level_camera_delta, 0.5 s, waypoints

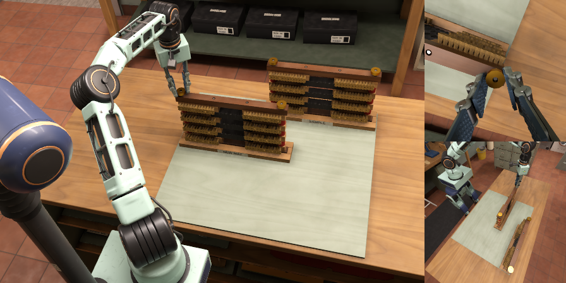R -219 1043 1122, 0 100 -1, -94 0 -34, 29. Base. Camera 2131, -8 76 65, 99 11 0

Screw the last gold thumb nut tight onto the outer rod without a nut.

R499500500501489501515 B500500500
